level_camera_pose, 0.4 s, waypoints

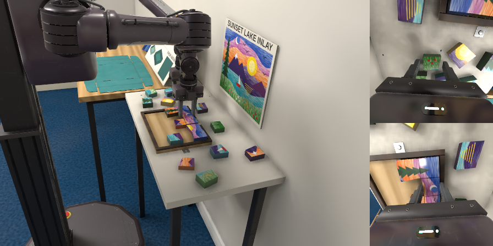R 33 608 1052, 0 100 0, 94 0 33, 42. L 12 614 1237, 0 100 0, -94 0 -33, 59. Base. Camera 1445, 2 53 85, 100 -4 0
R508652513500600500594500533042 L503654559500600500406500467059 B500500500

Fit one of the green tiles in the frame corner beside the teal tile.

R508653513500600500594500533057 L503654559500600500406500467034
